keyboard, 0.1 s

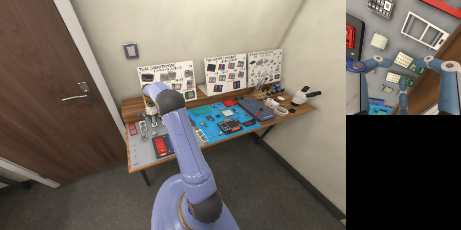R -136 601 570, 1 100 -1, -25 1 97, 52, tips 0 -34 135, 30 17 135, -30 17 135. Base. Camera 648, 0 69 72, 100 0 0

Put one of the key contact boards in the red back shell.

> d1 f11
